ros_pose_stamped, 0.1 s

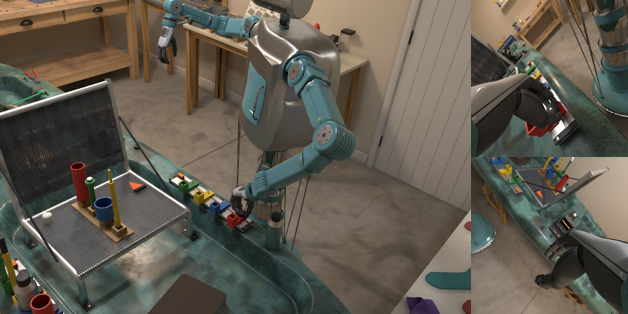R 362 -459 308, -23 -20 -95, 73 61 -31, 44, tips 15 17 125, 23 76 125, 7 76 126. L 238 323 29, -1 1 -100, -44 90 1, 19, tips 18 -28 124, 24 -62 125, 6 -64 126. Base. Camera 662 1452 1066, -27 -79 -55, -96 28 6
right_pose: {position: {x: 0.3624, y: -0.4590, z: 0.3082}, orientation: {x: -0.417, y: -0.896, z: 0.141, w: 0.065}}
right_gripper: {position: 0.0437}
right_thumb: {thumb_x: 0.0151, thumb_y: 0.0174, thumb_z: 0.1245}
right_index: {index_x: 0.0234, index_y: 0.0761, index_z: 0.1252}
right_middle: {middle_x: 0.0067, middle_y: 0.0762, middle_z: 0.1256}
left_pose: {position: {x: 0.2380, y: 0.3226, z: 0.0294}, orientation: {x: 0.225, y: -0.974, z: -0.004, w: 0.002}}
left_gripper: {position: 0.0194}
left_thumb: {thumb_x: 0.0177, thumb_y: -0.0284, thumb_z: 0.1244}
left_index: {index_x: 0.0238, index_y: -0.0618, index_z: 0.1249}
left_middle: {middle_x: 0.0065, middle_y: -0.0638, middle_z: 0.1257}
base: {forward: 0.0000, left: 0.0000, turn_left: 0.000}

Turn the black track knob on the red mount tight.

right_pose: {position: {x: 0.3628, y: -0.4591, z: 0.3078}, orientation: {x: -0.417, y: -0.896, z: 0.141, w: 0.065}}
right_gripper: {position: 0.0436}
right_thumb: {thumb_x: 0.0152, thumb_y: 0.0174, thumb_z: 0.1245}
right_index: {index_x: 0.0234, index_y: 0.0763, index_z: 0.1252}
right_middle: {middle_x: 0.0067, middle_y: 0.0759, middle_z: 0.1256}
left_pose: {position: {x: 0.2394, y: 0.3220, z: 0.0294}, orientation: {x: 0.173, y: -0.985, z: 0.000, w: 0.001}}
left_gripper: {position: 0.0045}
left_thumb: {thumb_x: 0.0155, thumb_y: -0.0409, thumb_z: 0.1212}
left_index: {index_x: 0.0228, index_y: -0.0567, index_z: 0.1234}
left_middle: {middle_x: 0.0063, middle_y: -0.0572, middle_z: 0.1234}
base: {forward: 0.0000, left: 0.0001, turn_left: 0.000}
